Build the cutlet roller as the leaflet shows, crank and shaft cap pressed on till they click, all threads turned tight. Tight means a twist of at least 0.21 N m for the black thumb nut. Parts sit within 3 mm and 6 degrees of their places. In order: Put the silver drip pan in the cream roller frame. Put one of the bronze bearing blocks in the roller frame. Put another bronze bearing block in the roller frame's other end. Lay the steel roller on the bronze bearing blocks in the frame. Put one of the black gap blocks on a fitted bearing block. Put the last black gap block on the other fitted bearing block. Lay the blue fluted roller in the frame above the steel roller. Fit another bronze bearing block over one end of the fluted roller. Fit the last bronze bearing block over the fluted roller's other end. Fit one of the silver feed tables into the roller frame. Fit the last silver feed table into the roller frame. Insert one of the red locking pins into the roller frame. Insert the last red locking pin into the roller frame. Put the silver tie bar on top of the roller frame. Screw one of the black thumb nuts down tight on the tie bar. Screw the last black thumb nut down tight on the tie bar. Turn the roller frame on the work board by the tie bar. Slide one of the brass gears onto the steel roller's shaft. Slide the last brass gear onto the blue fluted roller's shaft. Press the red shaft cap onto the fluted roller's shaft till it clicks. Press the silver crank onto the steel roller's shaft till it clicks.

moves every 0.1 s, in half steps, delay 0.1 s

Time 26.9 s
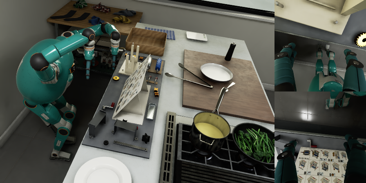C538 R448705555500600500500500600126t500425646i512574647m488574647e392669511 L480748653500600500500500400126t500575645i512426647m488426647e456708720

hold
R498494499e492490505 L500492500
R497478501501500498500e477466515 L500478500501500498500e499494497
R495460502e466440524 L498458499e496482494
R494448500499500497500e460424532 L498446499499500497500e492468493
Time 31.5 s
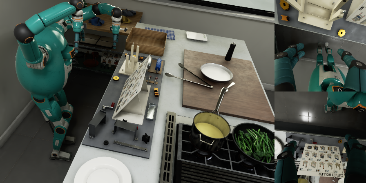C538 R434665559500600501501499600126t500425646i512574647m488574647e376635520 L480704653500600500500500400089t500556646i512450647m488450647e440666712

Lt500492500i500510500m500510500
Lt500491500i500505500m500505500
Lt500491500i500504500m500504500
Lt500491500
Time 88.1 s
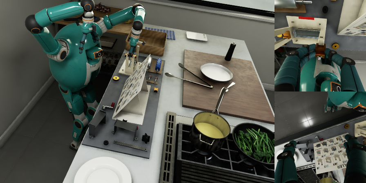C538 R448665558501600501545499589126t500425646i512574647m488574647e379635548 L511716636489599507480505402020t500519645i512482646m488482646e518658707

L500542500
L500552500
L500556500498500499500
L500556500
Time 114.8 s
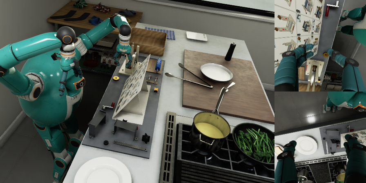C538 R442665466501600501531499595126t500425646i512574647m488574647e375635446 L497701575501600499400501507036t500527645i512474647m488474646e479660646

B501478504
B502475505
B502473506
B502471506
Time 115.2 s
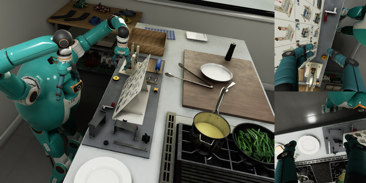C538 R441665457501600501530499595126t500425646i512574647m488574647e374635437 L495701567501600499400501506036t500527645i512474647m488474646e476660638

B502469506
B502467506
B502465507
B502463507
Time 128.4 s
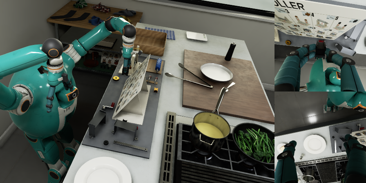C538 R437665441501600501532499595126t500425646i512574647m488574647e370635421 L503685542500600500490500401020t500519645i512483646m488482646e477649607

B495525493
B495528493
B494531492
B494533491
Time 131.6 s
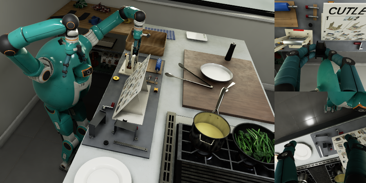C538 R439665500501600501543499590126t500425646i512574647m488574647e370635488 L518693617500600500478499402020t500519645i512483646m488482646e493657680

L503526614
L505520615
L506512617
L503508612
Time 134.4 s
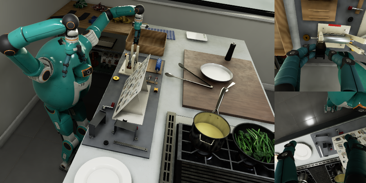C538 R439665500501600501543499590126t500425646i512574647m488574647e370635488 L519706678501600499481499402020t500519645i512483646m488482646e460676713

L500522500
L500520500
L498526499
L500536500
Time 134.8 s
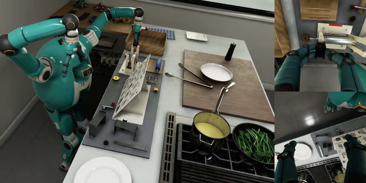C538 R439665500501600501543499590126t500425646i512574647m488574647e370635488 L519711678501600499481499402020t500519645i512483646m488482646e458677714

L500548500
L500556500
L499558502e487510506
L498554499e490512505
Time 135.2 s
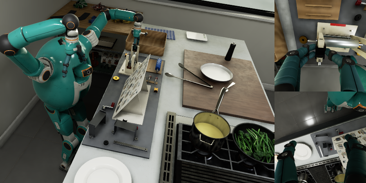C538 R439665500501600501543499590126t500425646i512574647m488574647e370635488 L519722678500600499481499402020t500519645i512483646m488482646e456677715

L498542499
L500532500
L500518500
L500510500
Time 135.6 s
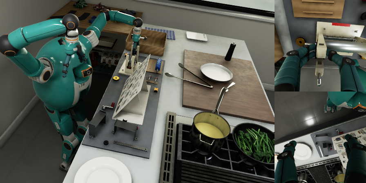C538 R439665500501600501543499590126t500425646i512574647m488574647e370635488 L519731678501600499482499402020t500519645i512483646m488482646e455679716

hold
hold
hold
Lt500488496i500510496m500509497
Lt500496499i500504499m500503499
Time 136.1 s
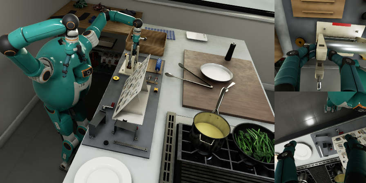C538 R439665500501600501543499590126t500425646i512574647m488574647e370635488 L519731678501600499481499402020t500519645i512483646m488482646e455679716

Lt500501500i500499500m500499500
Lt500502500i500498500m500498500
Lt500503500i500497500m500497500
Lt500504500i500496500m500496500
Lt500504500i500495500m500496500
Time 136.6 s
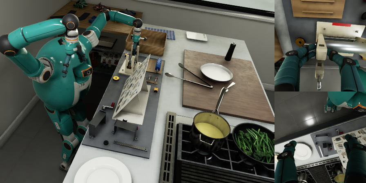C538 R439665500501600501543499590126t500425646i512574647m488574647e370635488 L519731678501600499481499402025t500522645i512480647m488479646e455679716

hold
hold
hold
hold
L500488500
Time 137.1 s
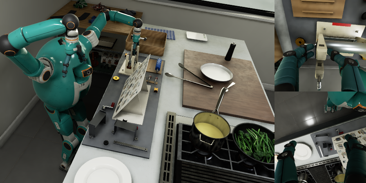C538 R439665500501600501543499590126t500425646i512574647m488574647e370635488 L519731678501600499481499402033t500526645i512475647m488476646e455679716

L500474500
L500454500
L500436500
L500428500
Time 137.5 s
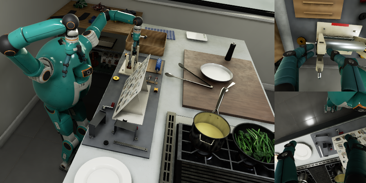C538 R439665500501600501543499590126t500425646i512574647m488574647e370635488 L519726678501600499481499402033t500526645i512475647m488476646e455678715

L501430498
L500446500
L500466500
L500484500
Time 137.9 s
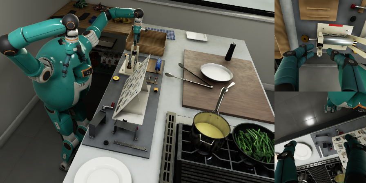C538 R439665500501600501543499590126t500425646i512574647m488574647e370635488 L519712678501600499481499402033t500526645i512475647m488476646e458677714

hold
hold
L500500500
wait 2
L500494489501502498500t500502500i500498500m500498500
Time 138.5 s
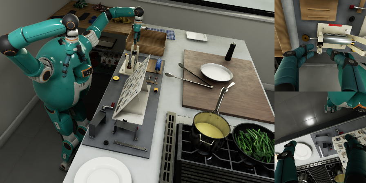C538 R439665500501600501543499590126t500425646i512574647m488574647e370635488 L519709678501600499481499402033t500526645i512475647m488476646e458676714

L497490473501506498500
L495488451501514498500
L492486429501522496500
L490486407502530494500
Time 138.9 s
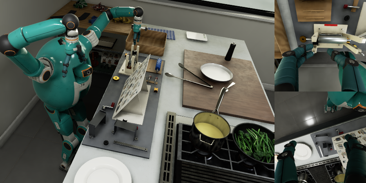C538 R439665500501600501543499590126t500425646i512574647m488574647e370635488 L518707670502600499474500403037t500527645i512473647m488474646e461675713

L489490391503536492500
L487494384505538493500
L486494382505540493500
L485494384505540493500e561462446
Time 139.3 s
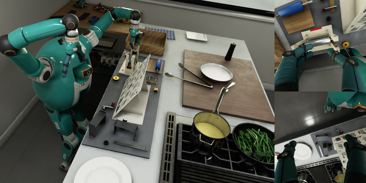C538 R439665500501600501543499590126t500425646i512574647m488574647e370635488 L516705647508600502450506414037t500528645i512473647m488474646e471670707

L487496384505540493500e561458437
L487494384505540493500e560458428
L487498384507540494500e563460415
L487494384507540494500e557462408
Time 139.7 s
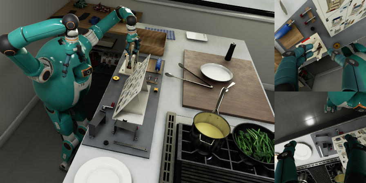C538 R439665500501600501543499590126t500425646i512574647m488574647e370635488 L513704622514599503426513433037t500528645i512473647m488474646e485662693

L485494384508540495500e553464398
L485496384508540495500e546468391
L486494386508538495500e536472390
L489498398508534496500e527480397
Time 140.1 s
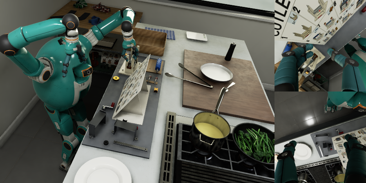C538 R439665500501600500543499590126t500425646i512574647m488574647e370635488 L510703597520598505411520459037t500528645i512473647m488474646e497654670

L489496413506528496500e516484416
L493498438503518497500
L497498463501510498500
L498498482
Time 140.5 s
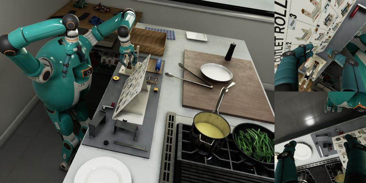C538 R439665500501600501543499590126t500425646i512574647m488574647e370635488 L508702580523597506406524477037t500528645i512473647m488474646e501650651

hold
hold
hold
B500500497
B499502487
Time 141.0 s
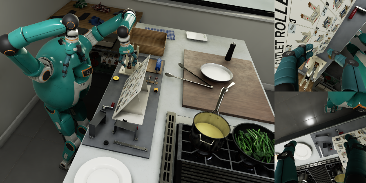C538 R439665500501600501543499590126t500425646i512574647m488574647e370635488 L508702578524597506406524477037t500528645i512473647m488474646e501650649

B497504472
B495506458
B494508446
B493509437
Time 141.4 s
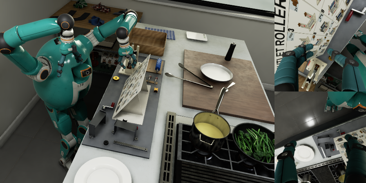C538 R432665499501600501550499587126t500425646i512574647m488574647e362635493 L507702572524597504404524484037t500528645i512473647m488474646e505650643

B493510431
B493511428
B493511427
B493511430
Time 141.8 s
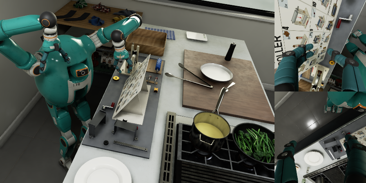C538 R413665500501600501566499575126t500425646i512574647m488574647e343635508 L500702557524597499403524504037t500528645i512473647m488474646e513650627

B493510437
B494508446
B496506457
B497504470
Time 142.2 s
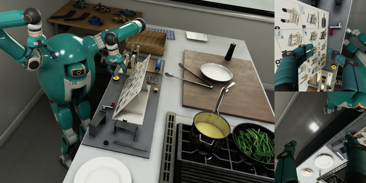C538 R395665506501600500579499561126t500425646i512574647m488574647e328635527 L492702545523597494406524523037t500528645i512473647m488474646e518650610

B499502484
hold
hold
hold
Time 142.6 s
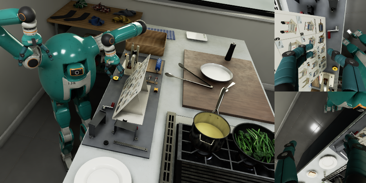C538 R390665508501600500583499556126t500425646i512574647m488574647e324635533 L489702541523597493407524528037t500528645i512473647m488474646e519650605

L500500500
hold
hold
hold
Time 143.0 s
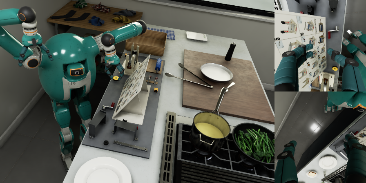C538 R390665508501600500583499556126t500425646i512574647m488574647e325635533 L489702541523597493407524528037t500528645i512473647m488474646e519650605

L497502486
L491502467
L490506441
L493508416
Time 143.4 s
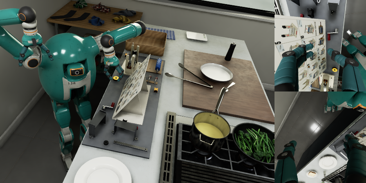C538 R390665508501600500583499556126t500425646i512574647m488574647e325635533 L488702536523597493407524528037t500528645i512473647m488474646e518650602

L505512395
L521514386
L542518392e464526431
L559522403e468528441
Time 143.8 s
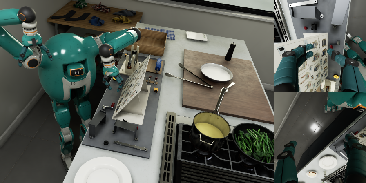C538 R390665507501600500583499556126t500425646i512574647m488574647e325635533 L490704513523597494407523528037t500528645i512473647m488474646e511654585

L564540425
L558562447
L544588467
L530606483
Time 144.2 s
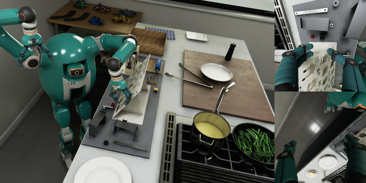C538 R390665507501600500583499556126t500425646i512574647m488574647e325635533 L503715499523597494407524528037t500528645i512473647m488474646e506662575

L516610491
L508598495
L505572498
L504546500
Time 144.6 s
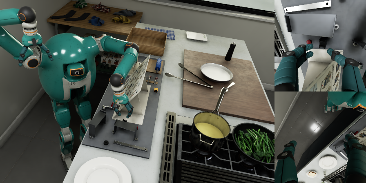C538 R390665507501600500583499556126t500425646i512574647m488574647e325635533 L506737497523597493407524528037t500528645i512473647m488474646e510673573

L502522501
L500508500
hold
hold
hold
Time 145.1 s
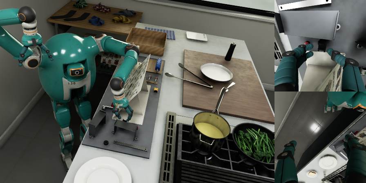C538 R390665507501600500583499556126t500425646i512574647m488574647e325635533 L507741496523597493407524528037t500528645i512473647m488474646e510676572

L500504500
L500508500
L502516501
L502522501
L502524501
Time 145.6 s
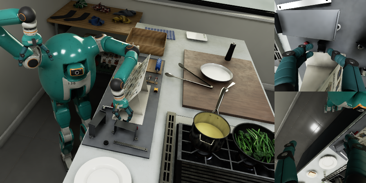C538 R390665507501600500583499556126t500425646i512574647m488574647e325635533 L507743496523597493407524528037t500528645i512473647m488474646e511677572

L502524501
L502524501
L500524500
L500516500500498500500
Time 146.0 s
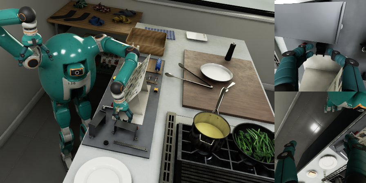C538 R390665507501600500583499556126t500425646i512574647m488574647e325635533 L507748497523597493407524528037t500528645i512473647m488474646e511680572

L502510501
hold
L500502500
hold
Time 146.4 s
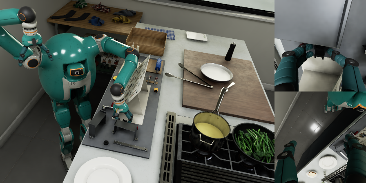C538 R390665507501600500583499556126t500425646i512574647m488574647e325635533 L508751497523597493407524527037t500528645i512473647m488474646e511681571

hold
Lt500495500i500505500m500504500
hold
Lt500495500i500505500m500504500
Lt500495500i500505500m500504500
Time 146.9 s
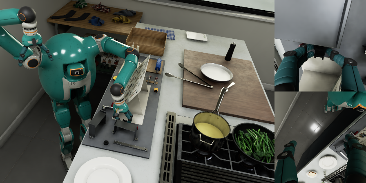C538 R390665507501600500583499556126t500425646i512574647m488574647e325635533 L508751496523597493407524527030t500524645i512477647m488477646e511681571

Lt500495500i500505500m500504500
Lt500495500i500505500m500504500
Lt500501500i500501500m500501500
Lt500494498i500506498m500504499
Lt500487495i500510496m500509497
